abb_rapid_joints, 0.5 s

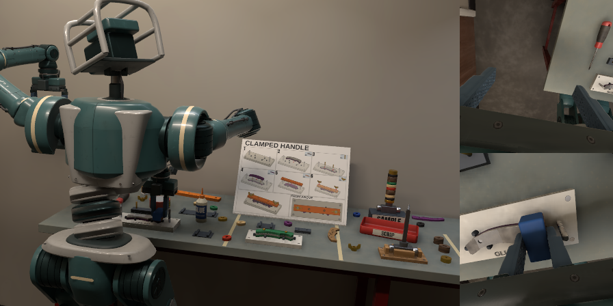R joints 94 19 -116 132 -105 69 -68, 255 -49 850, 1 1 -100, 4 -100 -1, 30. L joints -3 120 17 98 122 -97 16, 367 430 1156, 0 0 -100, 0 -100 0, 110. Torso joints 381. Base. Camera -1151 -572 1388, 96 20 -21, 21 -98 5
T_ROB_R: MoveAbsJ [93.9,19.3,-115.9,131.6,-105.2,69.0,-67.7], vmax, fine, tool0;
T_ROB_R: g_MoveTo 29.7;
T_ROB_L: MoveAbsJ [-3.2,119.8,17.2,98.3,121.7,-97.4,15.9], vmax, fine, tool0;
T_ROB_L: g_MoveTo 110.0;
Set_torso [381.4];
Set_base [0.0,0.0,0.0];

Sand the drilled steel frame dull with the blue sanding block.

T_ROB_R: MoveAbsJ [90.7,0.7,-110.4,116.3,-99.7,70.8,-64.9], vmax, fine, tool0;
T_ROB_R: g_MoveTo 21.0;
T_ROB_L: MoveAbsJ [-3.4,119.9,17.3,98.3,121.7,-97.4,16.0], vmax, fine, tool0;
Set_base [0.0,-0.2,0.0];
